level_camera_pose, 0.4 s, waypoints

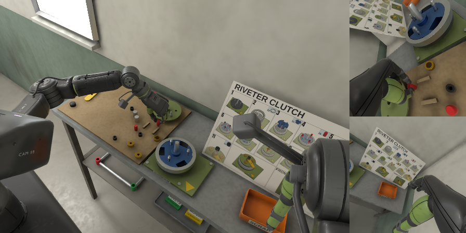R 212 354 184, 0 100 0, 67 0 74, 96, tips 15 -12 123, 21 106 124, 4 106 125, -13 107 122, -28 104 102. L -21 693 672, 5 99 16, -94 -1 35, 1, tips 15 -35 124, 16 -59 125, 6 -44 70, -10 -40 62, -21 -39 56. Base. Camera 736, 5 70 71, 100 -7 0
R553589296500600500567500574096t500500500i500500500m500500500r500500500l500500500 L495673418505599516406499535001t500500500i500500500m500500500r500500500l500500500 B500500500

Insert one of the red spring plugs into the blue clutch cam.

L501663409506599516408499539000t501487496i502513495m500500496r500500496l500499497
